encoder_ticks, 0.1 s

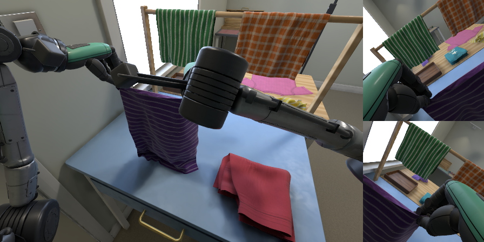R joints 81 22 -65 126 21 -106 80, 481 26 1073, 43 12 -89, 90 -7 43, 0, tips 14 42 124, 25 45 124, 3 50 127, -13 47 121, -27 49 110. L joints 42 21 8 124 48 -96 0, 523 204 1092, 34 -27 -90, -82 38 -42, 0, tips 11 -41 125, 20 -48 125, 4 -51 126, -12 -47 122, -27 -49 109. Torso joints 222. Base. Head 6 32. Camera 155 9 1282, 76 8 -64, 10 -100 -1
2975,2299,1312,3483,2281,842,2953,0,14,42,124,25,45,124,3,50,127,-13,47,121,-27,49,110,2531,2282,2137,3454,2599,958,2043,0,11,-41,125,20,-48,125,4,-51,126,-12,-47,122,-27,-49,109,222,0,0,2048,2113,2407

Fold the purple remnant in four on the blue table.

2962,2309,1310,3463,2281,870,2944,0,18,68,112,19,35,119,5,40,121,-13,47,121,-27,49,110,2531,2281,2122,3429,2588,976,2031,0,17,-60,118,19,-39,121,4,-44,123,-12,-48,122,-27,-50,109,222,0,0,2048,2112,2407
